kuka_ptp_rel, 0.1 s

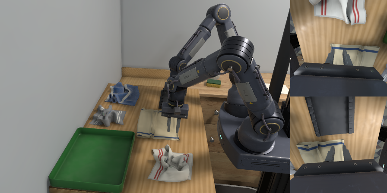R joints -22 32 -2 112 -26 46 -50, 405 -96 51, 1 0 -100, -100 1 -1, 26. L joints 4 32 26 114 -43 53 -41, 403 125 51, 1 1 -100, 100 -1 1, 26. Torso joints 486. Base. Camera 418 1105 706, 10 -88 -46, -99 -13 2

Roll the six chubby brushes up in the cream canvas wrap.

R: PTP_REL {A1 0.06, A2 -0.14, A3 0.10, A4 0.18, A5 0.15, A6 0.08, A7 -0.04}
L: PTP_REL {A1 0.01, A2 -0.03, A3 0.03, A4 0.20, A5 0.15, A6 0.00, A7 0.05}
